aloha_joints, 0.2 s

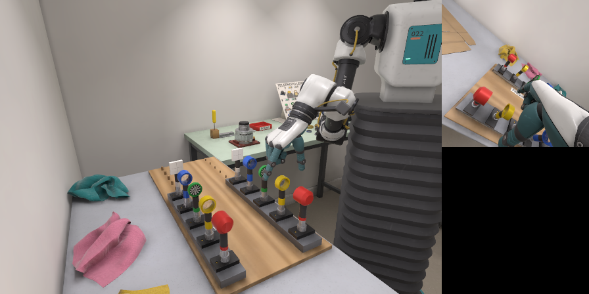R joints 11 7 114 -16 -95 35, 449 -326 171, 0 0 -100, 77 -64 0, 72, tips 15 -12 123, 15 106 124, 6 43 74, -10 40 66, -22 39 59. Torso joints 442. Base. Camera 1061 -222 459, -86 -39 -34, -41 91 -4
[0.195, 0.124, 1.986, -0.282, -1.661, 0.603, 0.75, 0.015, -0.012, 0.123, 0.015, 0.106, 0.124, 0.006, 0.043, 0.074, -0.010, 0.040, 0.066, -0.022, 0.039, 0.059, 0.442, 0.000, 0.000, 0.000]

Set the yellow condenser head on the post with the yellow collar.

[0.244, 0.074, 2.102, -0.337, -1.811, 0.525, 0.75, 0.015, -0.012, 0.123, 0.015, 0.105, 0.124, 0.006, 0.043, 0.074, -0.010, 0.040, 0.066, -0.021, 0.040, 0.059, 0.442, 0.000, 0.000, 0.000]
